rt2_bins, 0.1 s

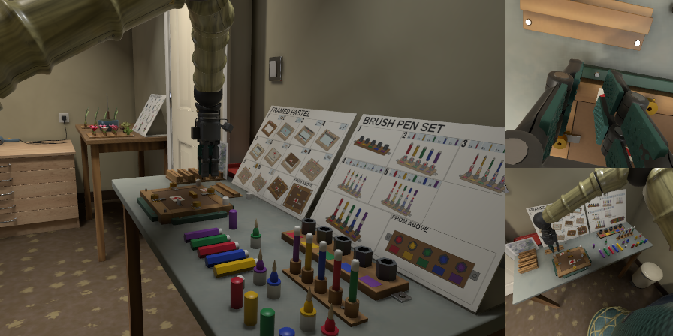R 765 92 879, 0 0 -100, -30 -96 0, 24. Camera 161 -872 1124, 61 76 -21, 78 -62 2

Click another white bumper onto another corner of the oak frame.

0 141 110 126 128 128 134 164
